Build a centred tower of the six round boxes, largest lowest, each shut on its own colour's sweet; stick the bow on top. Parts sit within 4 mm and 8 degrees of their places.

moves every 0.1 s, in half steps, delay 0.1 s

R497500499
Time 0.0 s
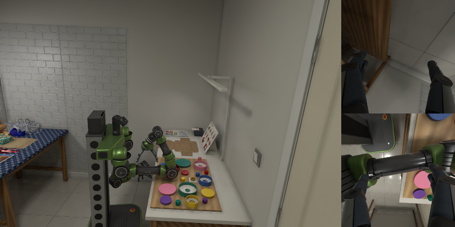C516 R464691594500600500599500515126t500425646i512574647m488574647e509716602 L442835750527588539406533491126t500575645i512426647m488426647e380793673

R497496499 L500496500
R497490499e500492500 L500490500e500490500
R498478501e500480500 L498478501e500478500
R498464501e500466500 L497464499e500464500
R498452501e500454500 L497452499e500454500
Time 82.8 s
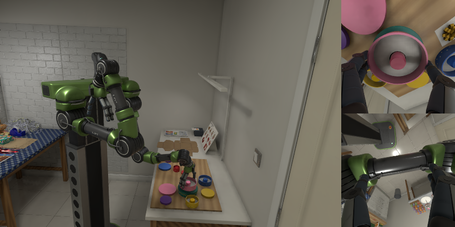C516 R418573483500600500585500447126t500425646i512574647m488574647e457598461 L540715565500600500572500570113t500565646i512435646m488435647e451677590

L499514503
L499518503497500497500
L499514503
hold
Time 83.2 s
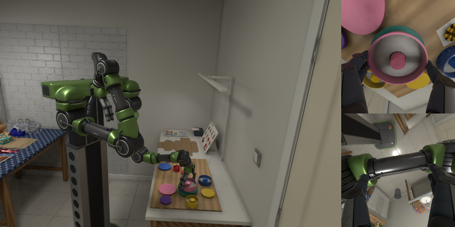C516 R418573483500600500585500447126t500425646i512574647m488574647e457598461 L540717565501600499572500570113t500565646i512435646m488435647e451677590

L498504501
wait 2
Lt500494501i500507502m500506501
Lt500498501i500502501m500502501
Lt500501500i500499500m500499500
Lt500502500i500498500m500498500
Lt500503500i500497500m500497500
Lt500504500i500496500m500496500
L498498501t500512497i500489497m500488497
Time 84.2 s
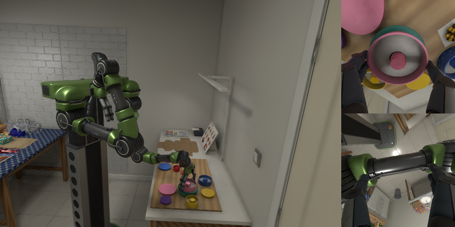C516 R418573483500600500585500447126t500425646i512574647m488574647e457598461 L540718565501600499572500570119t500568646i512432646m488433647e450678591

Lt500511497i500489497
Lm500492497
Lm500496498
hold
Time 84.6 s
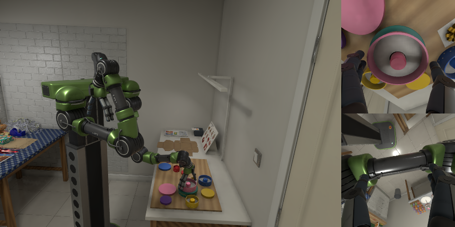C516 R418573483500600500585500447126t500425646i512574647m488574647e457598461 L540718565501600499572500570126t500580643i512421644m488421644e450678591

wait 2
L498494501
L498490501
L498472501
L490454502
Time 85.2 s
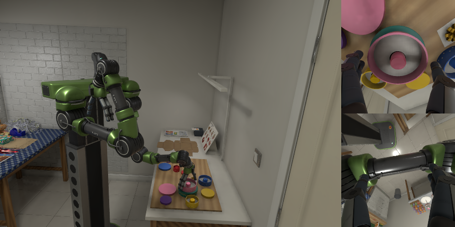C516 R418573483500600500585500447126t500425646i512574647m488574647e457598461 L540717565501600499572500570126t500581643i512420643m488420643e450678591

L460446502501500502500
L422450503
L380472503
L350494503
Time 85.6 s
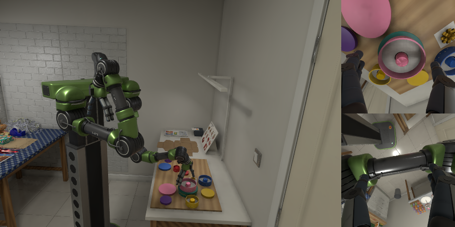C516 R418573483500600500585500447126t500425646i512574647m488574647e457598461 L534710565501600499572500570126t500581643i512420643m488420643e448678591

L344518503501500502500
L355536504
L385548506
L418554504501500502500
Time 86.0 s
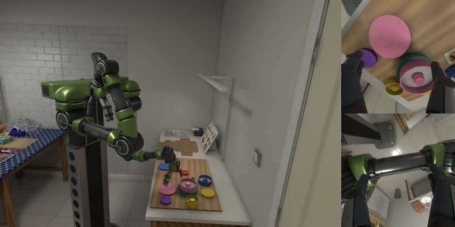C516 R417573483500600500585500447126t500425646i512574647m488574647e457598461 L512712566501600499572500570126t500581643i512420643m488420643e432680599

L452550503
L475540501
L490524502
L496512501
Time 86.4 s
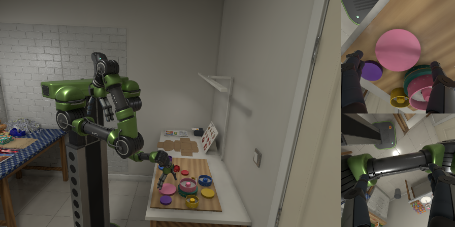C516 R418573483500600500585500447126t500425646i512574647m488574647e457598461 L504720566500600500572500570126t500581643i512420643m488420643e424679605

hold
hold
hold
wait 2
L498516501t500494503i500505503m500504502
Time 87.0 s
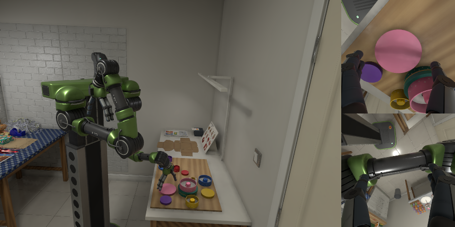C516 R417573483500600500585500447126t500425646i512574647m488574647e457598461 L504721566500600500572500570126t500581643i512420643m488420643e423679606

L499534503m500505503
L499550503t500494503i500506503
L499554503t500495501i500507501m500504502
L498544501t500494500m500505501
